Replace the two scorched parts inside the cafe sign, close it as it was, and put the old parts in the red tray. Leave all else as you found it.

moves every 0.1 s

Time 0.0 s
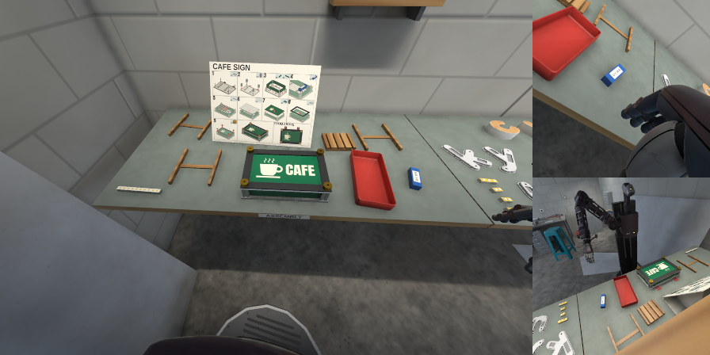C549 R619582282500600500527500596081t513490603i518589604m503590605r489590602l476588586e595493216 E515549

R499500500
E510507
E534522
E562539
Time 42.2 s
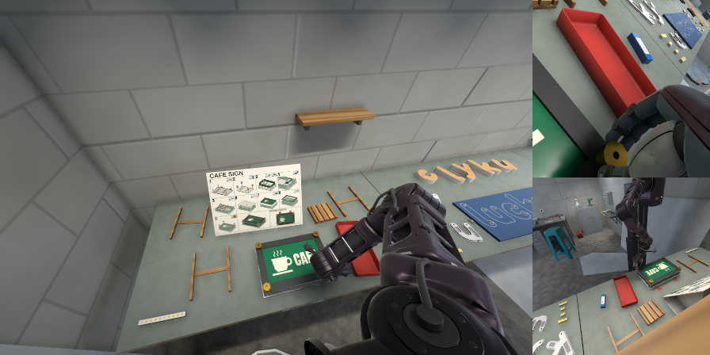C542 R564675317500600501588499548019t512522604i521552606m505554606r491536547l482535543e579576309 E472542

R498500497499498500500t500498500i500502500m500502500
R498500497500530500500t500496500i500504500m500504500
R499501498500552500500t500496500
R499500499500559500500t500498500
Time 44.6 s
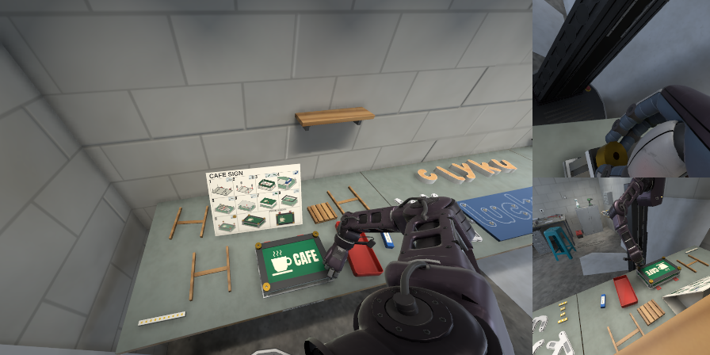C542 R564675316500600501451500413019t514522604i520552606m505554605r492533553l482533548e586577302 E472542

R497498499500439499500r500500498e478503518
R497499499500439499500t498516495r500500498l500500498
R497499499499439499500
R497498499499439500500r500500498l500500498
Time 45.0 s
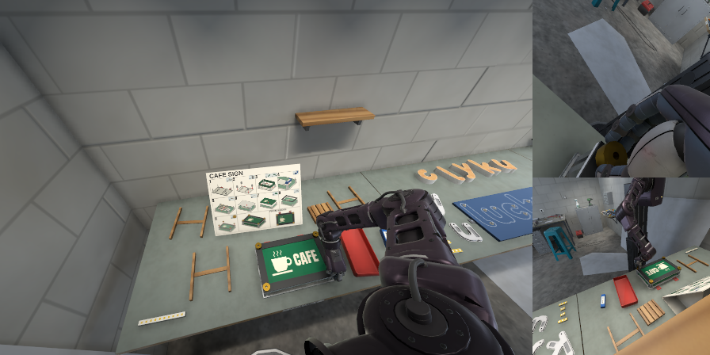C542 R565675316500600500535500406019t514522604i521552606m505554605r492533551l482533546e579578308 E472542

R497499498500440500500
R497499498500440500500e493497506
R497499498500439500500t498515496i498492497r500501498l500501499
R497499498500440500500
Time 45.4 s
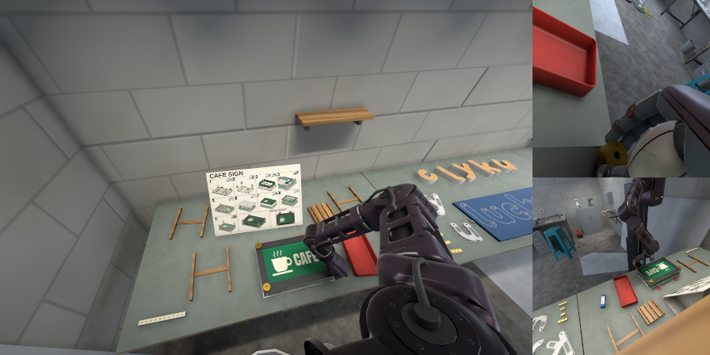C542 R565675317500600500590500456019t513523604i521552606m506555606r492533550l482533545e576577310 E472542

R498499497500440500500
R498499497499439500500m499491496r500501499l500501499
R498499496499450500500
R498498496500469500500e506495498
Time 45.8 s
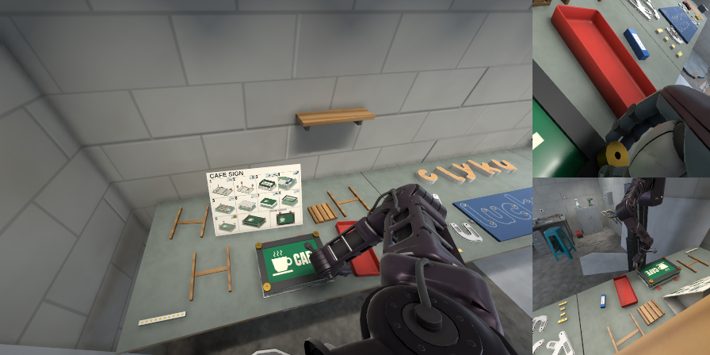C542 R565675317500600500592500539019t511523604i520552606m505555605r492534548l482534544e580576308 E472542

R498497496500484500500
Rr499501499l500501499
hold
hold
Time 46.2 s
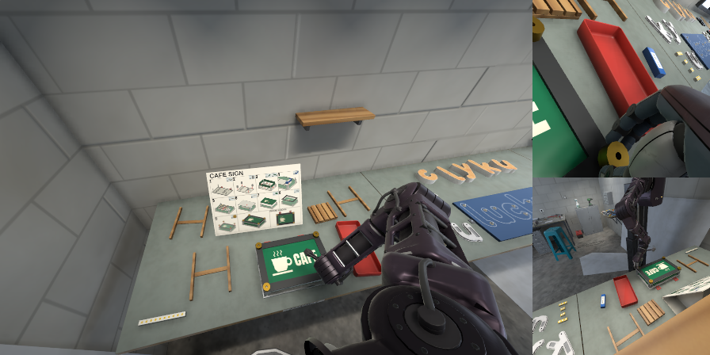C542 R564674317500600500583500556018t511523604i520552606m505555605r492535547l482535543e580575308 E472542

hold
hold
hold
R500497499t500512497i499494498m500492497r500501500
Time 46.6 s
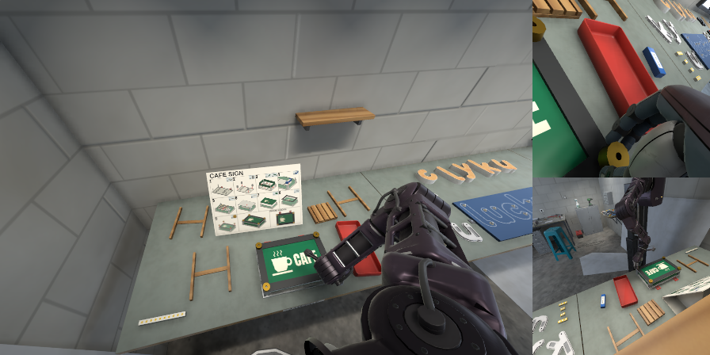C542 R564674316500600500582500557018t510523604i520552605m505555605r491536547l482535543e580575308 E472542

R500494499t500510498i499495499m500493498
R499490499500501500500
R499488499500504500500t502511497m500493497
R500489500500513500500
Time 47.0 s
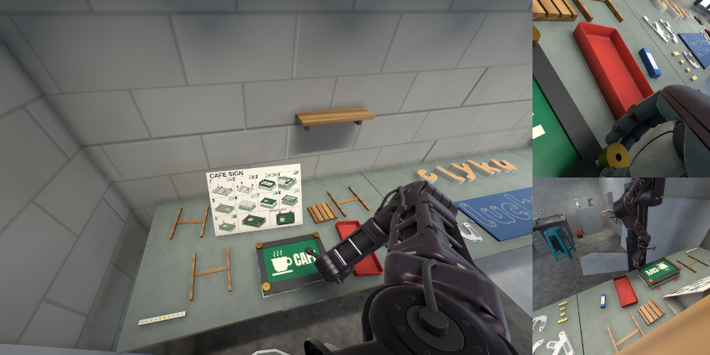C542 R564670316500600500584500555019t510522604i520551606m505555606r491536547l482535542e582573308 E472542

R501492500500522500500
R503496501500532500500t502513497i499495498
R503498500500539500500t501511498
R503499500500543499500t502513497
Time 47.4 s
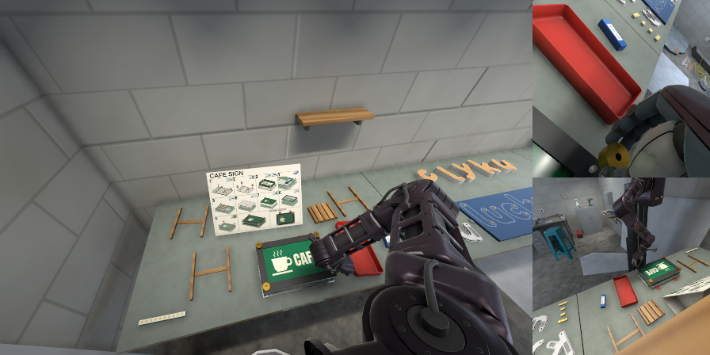C542 R566668317499600500599501514019t510522604i520551605m505555605r491536547l482535542e582572308 E472542

R503499500500543499500t502514496m500492497
R503499500500543500500t502516495i499494498e497500502
R503500500500543500500
R503500500500543500500t502515496
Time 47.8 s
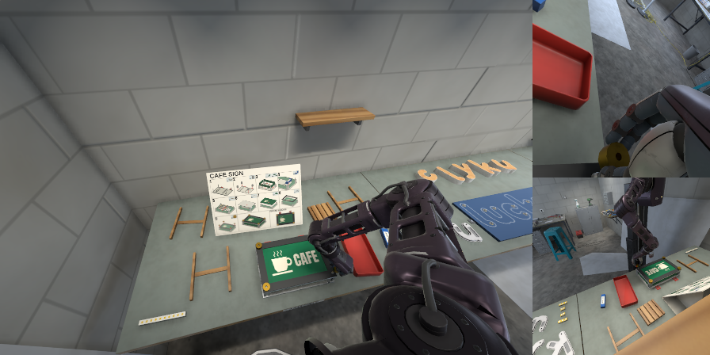C542 R567669317500600500588500452018t511522604i520551605m505555605r491536547l482535542e581573309 E472542

R504499499499542500500
R504499500500543500500
R503499500500543500500
R503499500500543500500
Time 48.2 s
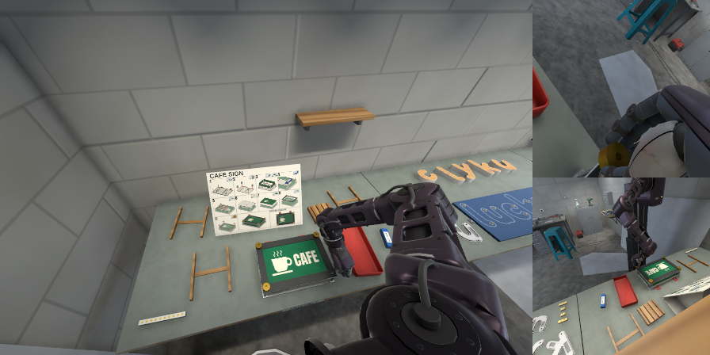C542 R569669317500600500542500409018t511522604i520551605m505555605r491536547l482535542e583573307 E472542

R503499499500543500500
R504499499500543500500
R503500500500543501500
R504499500501543500500
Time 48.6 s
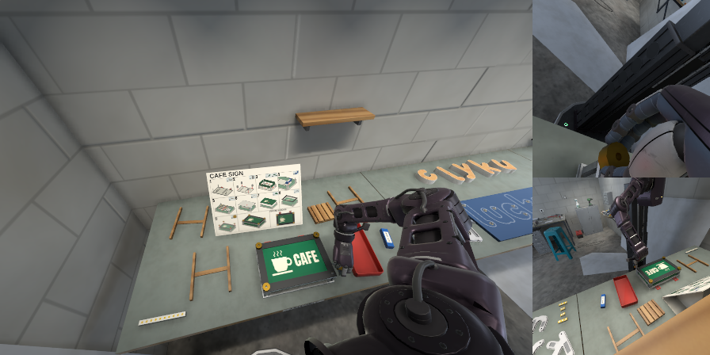C542 R571669318500600500480500402018t511522604i520551605m505555605r491536547l482535542e587574303 E472542

R503499500501542500500
R503499500500542500500
R503499500500543500500
R503499500500543500500
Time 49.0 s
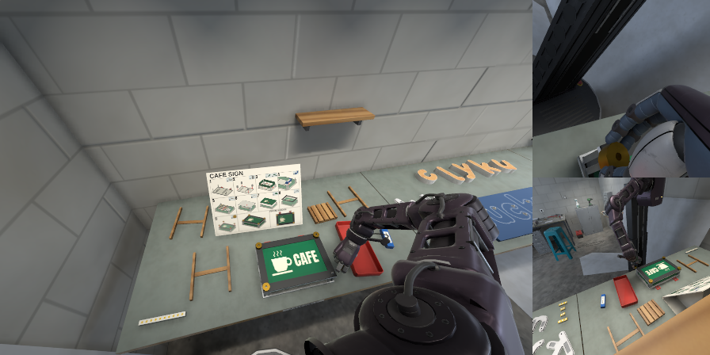C542 R572669318501600500426500433018t511522604i520551605m505555605r491536547l482535542e593571298 E472542

R503499499500543501500
R503499499501543501500
R503499499501543500500
R502499500500539500500
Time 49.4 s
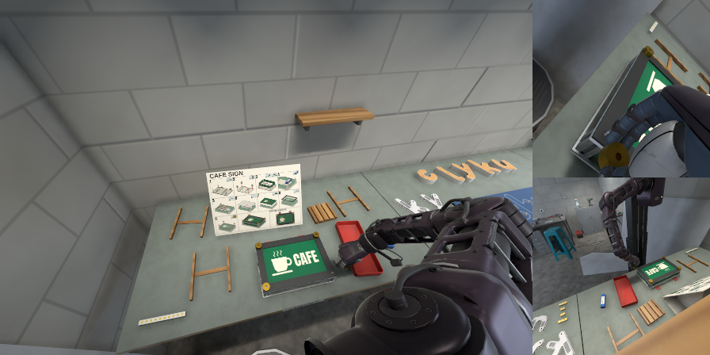C542 R574669318500600500401500490018t511522604i520551605m505555605r491536547l482535542e599567292 E472542

R502499500500535500500
R501500500500531500500
R501501500500527500500
R501502500501524500500
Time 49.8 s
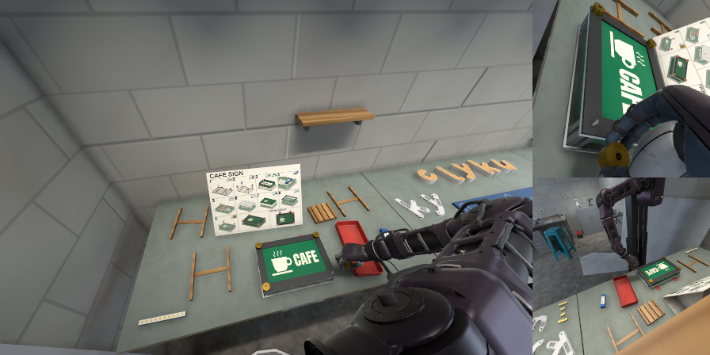C542 R575669318500600500407501535018t511522604i520551605m505555605r491536547l482535542e602564289 E472542

R500503500501521500500t502511498i499496499m500493497
R500506500500520500500
R501508501500520501500
R500512500500519501500
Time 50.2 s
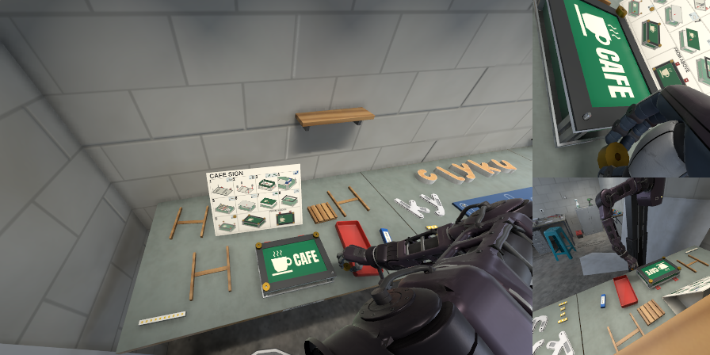C542 R576671319500600500421500562019t511522605i520552606m505554605r491536547l482535542e602564288 E472542

R500515500500518500500
R501516500500518499500e495514503
R501518501501519500500
R501525501501522500500t502514496i499495498
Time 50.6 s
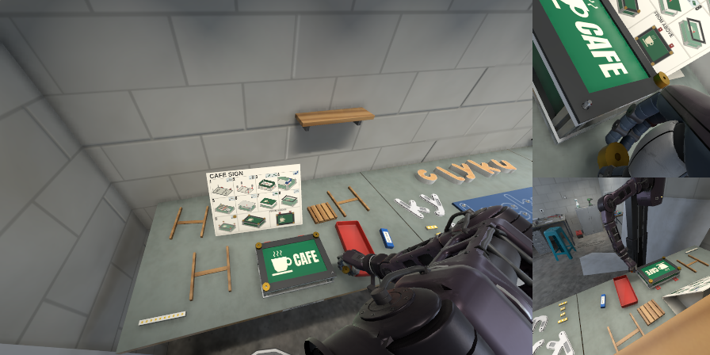C542 R577679319499600500440500580019t512522605i520552606m505554605r491536547l482535542e600571289 E472542

R502532500500523499500t502515495i499494498m499492496
R501527500500517499500t502516495
R499518500500509499500
R499510499t501515496
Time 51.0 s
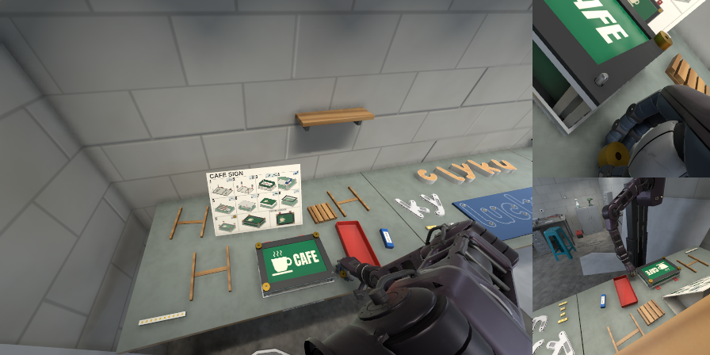C542 R578690319500600500461500592018t512523604i521552605m504555604r491536547l482535542e596581288 E472542

R499506499t500510498i499496499m500494498
Rt500503500i500499500m500498500
Rt500499500i500501500m500501500
R498500500t500497500i500503500m500503500
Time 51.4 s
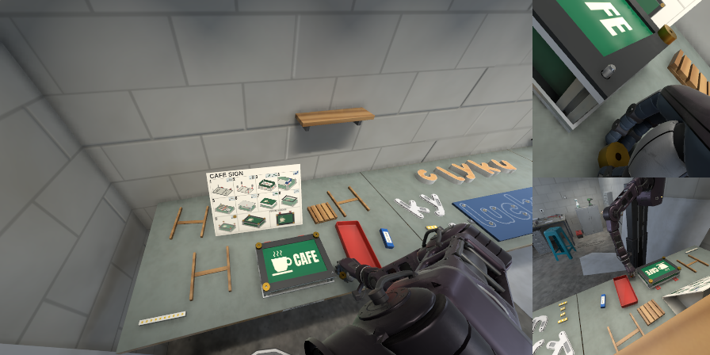C542 R578691319500600500462500592020t512521605i521552606m504555605r491536547l482535542e596583288 E472542

Rt500496500i500505500m500505500
Rt501492500i500512500m500509500r500498502l500499503
Rt501495500i500509500m501506500r500499502
Ri499506500r500498505l501498505
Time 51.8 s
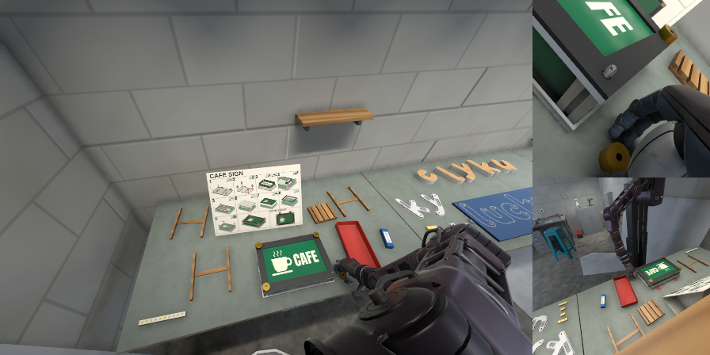C542 R578692319500600500462500592033t512516605i521560606m504562605r491535548l481535544e596583288 E472542

Rr500499503l500499502
Rt500501500l501498503
Rr500500502l501499502
hold
Rl500500501
Rr500500502l500500501
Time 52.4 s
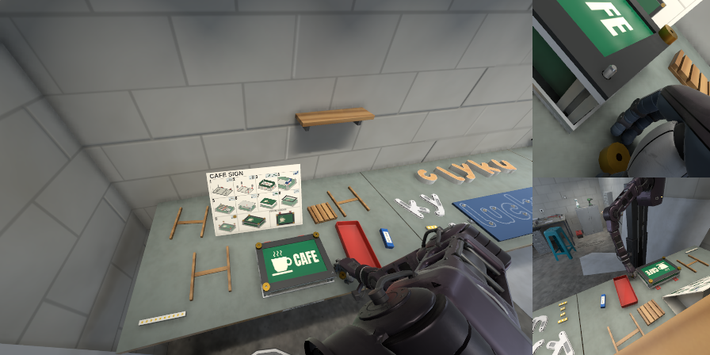C542 R578692319500600500462500592036t513515605i520564606m505563605r492534554l482532549e596583288 E472542

hold
R499499500r500500502
R499497500
R499494500t500498500i500502500m500502501
R499489499
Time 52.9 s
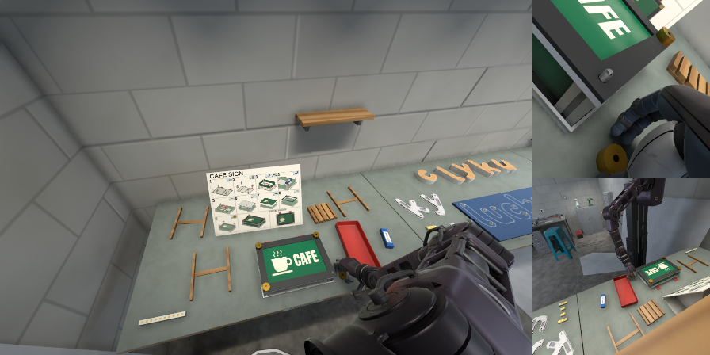C542 R578690319500600500462500592037t513515605i520564606m505564605r492534555l482532550e596582288 E472542

R499483500t500498500m500502500
R498472500
R498464502500498500500
R493462509500491501500
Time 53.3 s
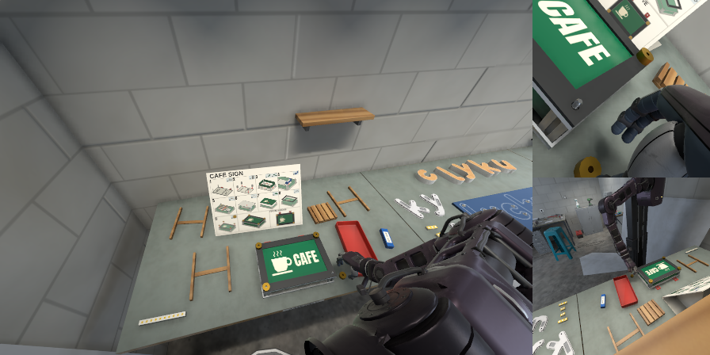C542 R577678320500600500459500591040t512513605i520565606m505566605r492534555l482532550e600572288 E472542

R489467516500485501500
R489480516500485500500
R490492514500488500500
R491498512500489500500
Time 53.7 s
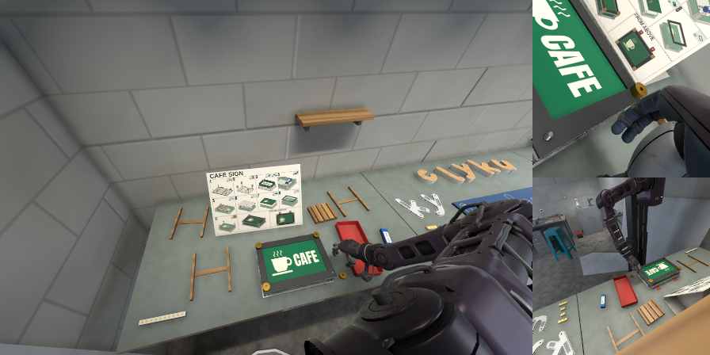C542 R573671326500600500442500581040t512513605i520565606m505566605r492534555l482532550e602565288 E472542

R490499511500489500500
R491499511500489500500
R491499511500489500500
R490499512500488500500
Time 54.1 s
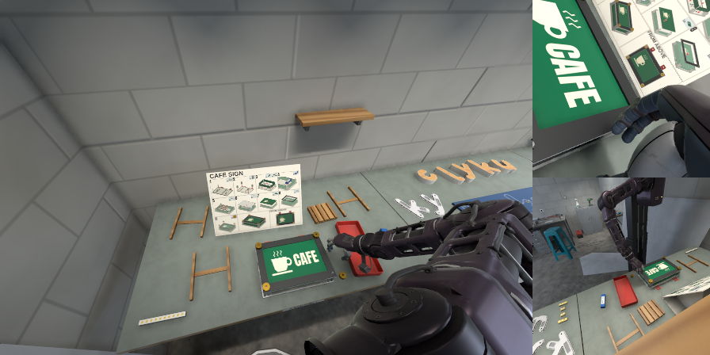C542 R571671331500600500431500572040t512513605i520565606m505566605r492534555l482532550e600567290 E472542

R489499514500487500500
R488499516500485500500
R487500518500482500500
R487500519500481500500
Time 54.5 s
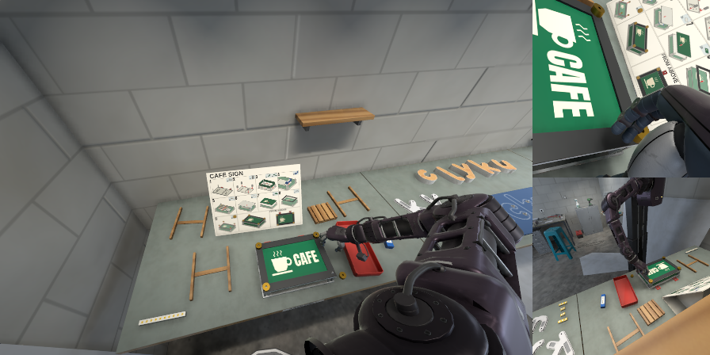C542 R565670339499600500415499552040t512513605i520565606m505566605r492534555l482532550e596569296 E472542

R486500521500480499500
R482500527500474499500
R479499533500469500500
R481499529500473500500
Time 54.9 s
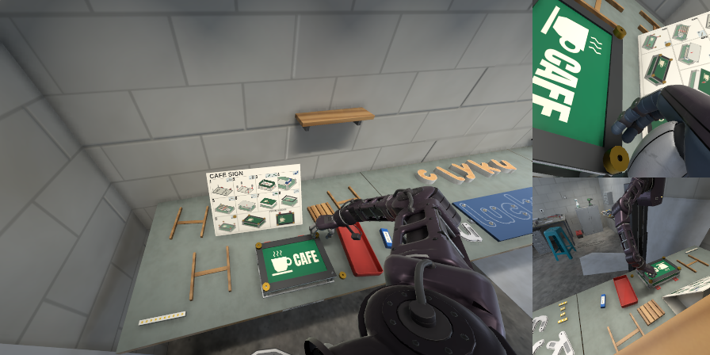C542 R559670349499600500402499521040t512513605i520565606m505566605r492534555l482532550e583575306 E472542

R487499519500482499500
R493499508500491499500
R498499501
hold
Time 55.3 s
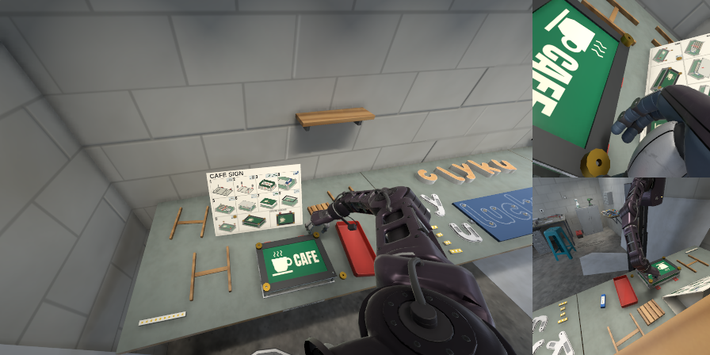C542 R556670355500600500400500504040t512513605i520565606m505566605r492534555l482532550e575579310 E472542

hold
hold
hold
R499505499t500505500i500495500m500495500
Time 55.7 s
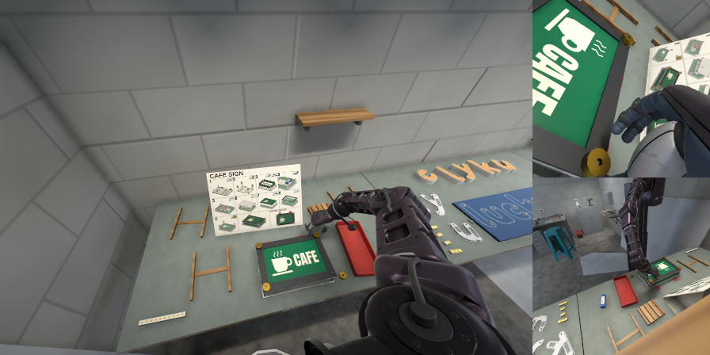C542 R556670355500600500400500504040t512513605i520565606m505566605r492534555l482532550e575579310 E472542

R499510498t500506500
R500513498i500494500m500495500
R500512498t500505500i500494500m500495500
R499508499t500505500i500494500m500495500
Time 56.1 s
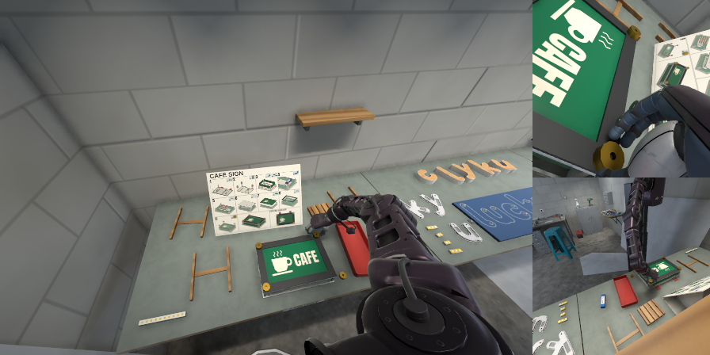C542 R556675354500600500400500504028t513519605i520559606m505560605r492534555l482532550e571586310 E472542

R499502499t500502500i500494500m500495500
Rt500499500i500494500m500495500
Ri500494499m500495500
Ri500499499m500495500
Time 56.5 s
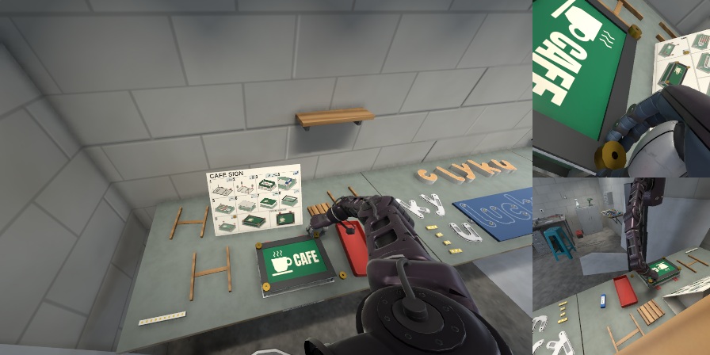C542 R556676354500600500400500504022t513518605i520553606m505553605r492534555l482532550e570587310 E472542

R499499499500499500500m500495500
R500499499500498500500m500498500
R500499498500498500500i500499501m500501500
R500500498500501500500t500499500i500500501m500503500
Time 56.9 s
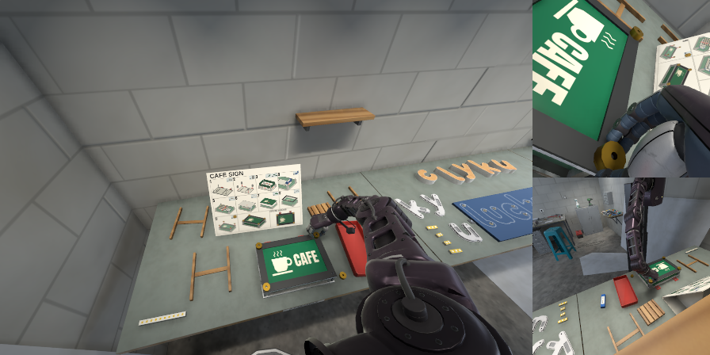C542 R556676354500600500400500502023t513518605i520554606m505553606r492534555l482532550e569587310 E472542

R500500499500517500500t500497500i500503500m500504499
R499499499500535500500t500496500m500504500
R499499499501547500500t500499500m500503500
R499499499501553500500t500502500i500505500m500504500
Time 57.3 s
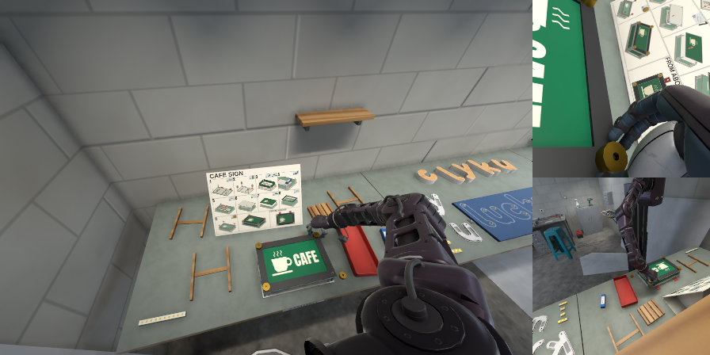C542 R556677355500600500410500544029t513515605i520556605m506557606r492534555l482532550e580580306 E472542

R499499498500549500500t500503500
R499499498500540500500t500503500i500503500m500502500
R499499499500535500500
R501500500500539499500e510517479
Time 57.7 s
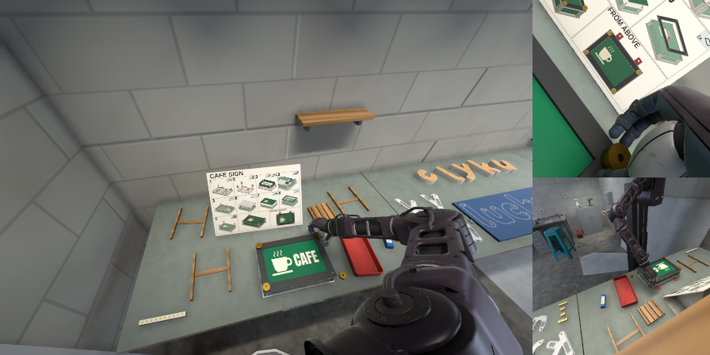C542 R556676354500600499459501591029t512518605i520560605m506559605r492534555l482532550e589581297 E472542

R501499501500546499500i500499500
R499499501501552500500t501501500
R499499501501555500500t500504500i500497500m500497500
R499499501501556499500t500507500i500495500m500494500
